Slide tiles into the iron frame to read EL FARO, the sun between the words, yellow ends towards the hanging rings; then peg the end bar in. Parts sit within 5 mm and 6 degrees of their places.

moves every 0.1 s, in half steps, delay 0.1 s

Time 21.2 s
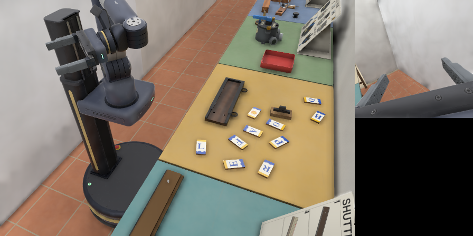C542 R416584396412507453453489587110e431558497

B523455500
B521460500
B517467500
B513476500
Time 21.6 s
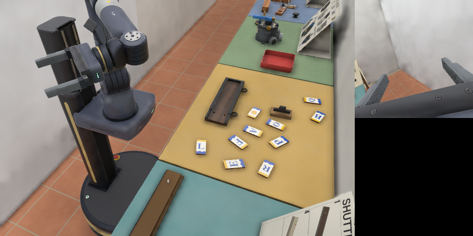C542 R418584376412507453453489587110e433558477

B508484500
B504492500
hold
hold
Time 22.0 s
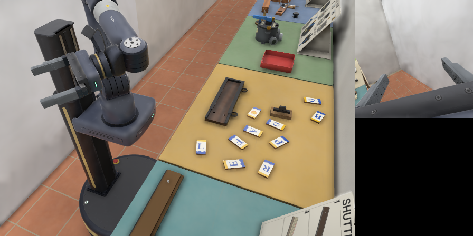C542 R418584372412507453453489587110e433558472

hold
hold
R508508500496498492465
R520518502492494480500
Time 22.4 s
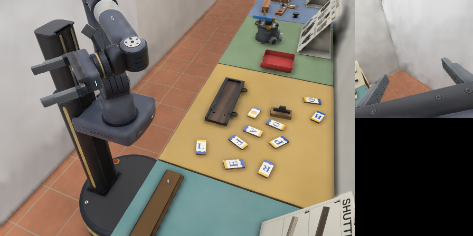C542 R419585372412509453452491587110e433558473

R536534506486490464500
R552548508480488448500
R564558510478490436500
R570562512478494428500
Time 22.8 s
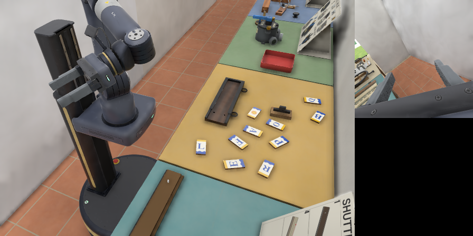C542 R429594374424531444448521583075e431559477

R574564512482500424500
R576564514484504424500
R576564516488512424500
R576562518492518424500
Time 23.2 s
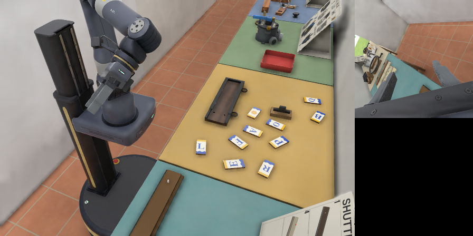C542 R446609377448561440474556579075e428559480

R576560516498522428500
R576562518502528428500
R576562518506534430500
R574558520510536434500
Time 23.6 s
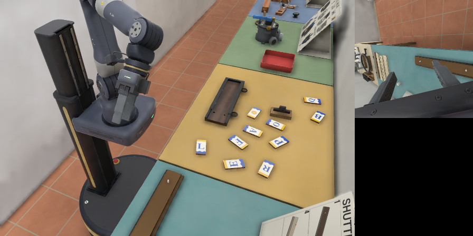C542 R462622381475581448522557579075e429559479

R576558520514542436500
R572556520518544438500
R572556520522546442500
R572554520524550446500
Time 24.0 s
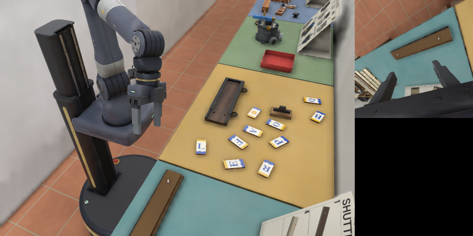C542 R479634385501593462568527568075e432558475

R570554520528552450500
R568552520532552452500
R568550520534554456500
R566550520536556460500
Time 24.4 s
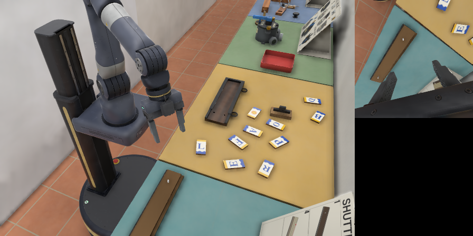C542 R494645390524595479592485536075e437559467

R566550520538556464500
R564548518540556468500
R562548518542556472500
R562550518544558474500
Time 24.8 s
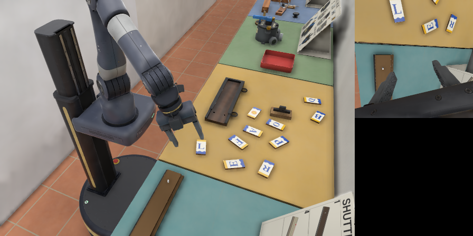C542 R509656394541591493590458486075e443560458

R562548518546558476500
R564548518546558478500
R562548518546558482500
R562550518548558484500
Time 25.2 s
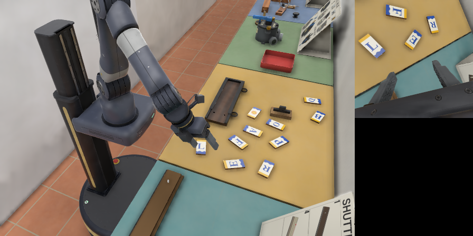C542 R523667397554584502564459435075e452564449

R560550516548556488500
R560552516548556490500
R556548514546554492500
R550544512542548494500
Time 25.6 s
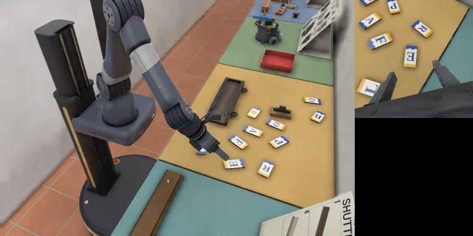C542 R536678400563578506527485405075e462570440

R536532510530534496500
R520520506516520498500
R508508502506510498500
hold
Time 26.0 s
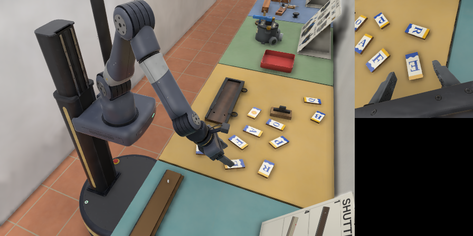C542 R541683402565576506509500400075e467573437

hold
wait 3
R498496502
hold
R498498500
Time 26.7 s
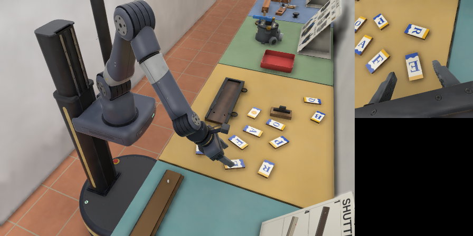C542 R541683402566575505509500400075e467573438

hold
hold
R514514506500500500485
R530530510500502500500
R538536510500504500500
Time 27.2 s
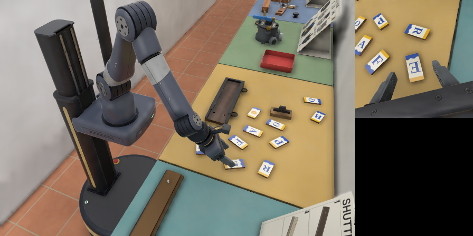C542 R545686403565575505508500400065e470575437

R536536508500504500500
R522530506
R506524502
R498514502
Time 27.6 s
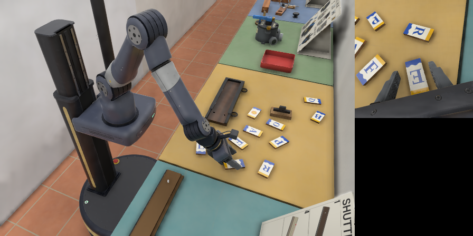C542 R550693404565576504507500400060e476579434

R498506500
R498500500
hold
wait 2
R498502502
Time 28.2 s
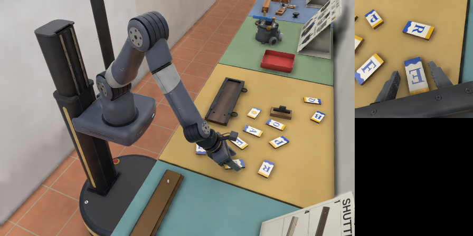C542 R550694404565576504506500400060e477580434

R498506502
R500508502
R500508500
R498508500
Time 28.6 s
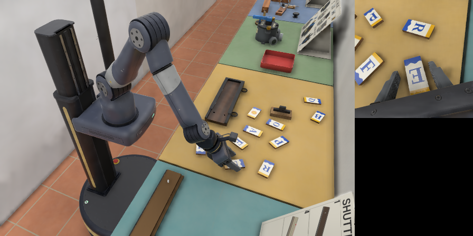C542 R550696404565576504507500400060e478581433

R498508500
R498508502
R498508500
R498498500
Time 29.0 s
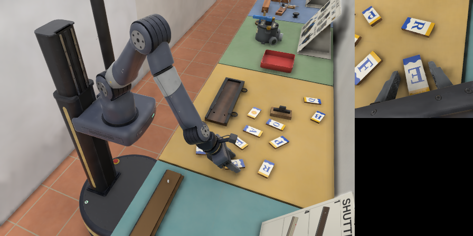C542 R550697404566575504506500400060e478582433

hold
hold
hold
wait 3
R500496502500500500467
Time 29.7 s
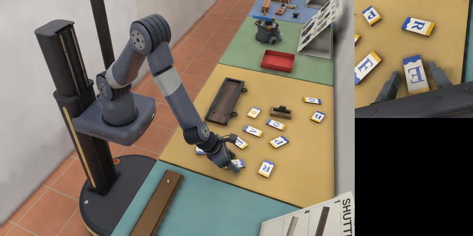C542 R550697404565576504507500400060e478581433

hold
hold
hold
hold
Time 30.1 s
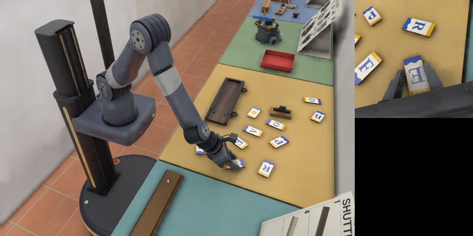C542 R550697404565576504507500400037e478581433

hold
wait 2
R498484500
R498466502500498500500
R496446520494482496500
